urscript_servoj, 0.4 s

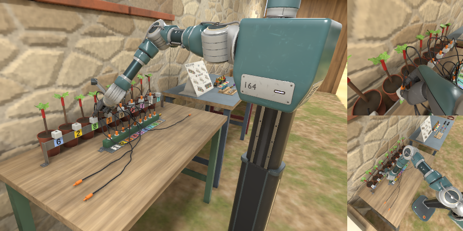R joints 71 104 -122 91 -156 55 5, 205 -748 154, 44 -46 -77, -71 -70 1, 0, tips 14 38 124, 17 58 126, 6 45 63, -10 43 56, -22 41 51. Torso joints 831. Base. Camera 653 213 558, -68 -63 -37, -70 72 6
servoj([1.2308, 1.8087, -2.1320, 1.5959, -2.7173, 0.9666, 0.0869])
rq_move(255)
set_thumb([0.014, 0.038, 0.124])
set_index([0.017, 0.058, 0.126])
set_middle([0.006, 0.045, 0.063])
set_ring([-0.010, 0.043, 0.056])
set_little([-0.022, 0.041, 0.051])
set_torso([0.831])
set_base([0.000, 0.000, 0.0000])

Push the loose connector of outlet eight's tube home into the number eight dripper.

servoj([1.2285, 1.8095, -2.1211, 1.5935, -2.7017, 0.9582, 0.0638])
set_thumb([0.018, 0.068, 0.109])
set_index([0.022, 0.025, 0.108])
set_ring([-0.010, 0.044, 0.056])
set_little([-0.021, 0.041, 0.051])
set_base([0.000, 0.000, 0.0001])
